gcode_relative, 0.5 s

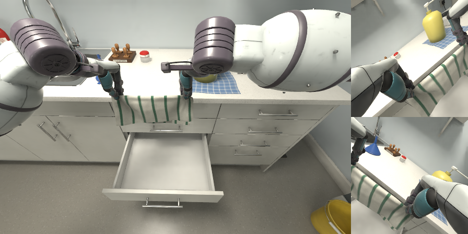R 665 -38 1004, 10 2 -99, 99 12 10, 0, tips 20 50 154, 31 63 155, 5 60 153. L 670 224 1000, 10 -2 -99, -98 19 -10, 0, tips 21 -46 154, 31 -62 155, 11 -61 155. Base. Head 0 46. Camera 236 0 1317, 70 0 -72, 0 -100 0

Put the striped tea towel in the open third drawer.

T1 G91 G1 X1.2 Y-6.7 Z-116.2 A-0.2 B-1.8 C-0.1 S0.1
T2 G91 G1 X1.0 Y-6.8 Z-115.7 A-0.8 B-2.0 C0.2 S0.0
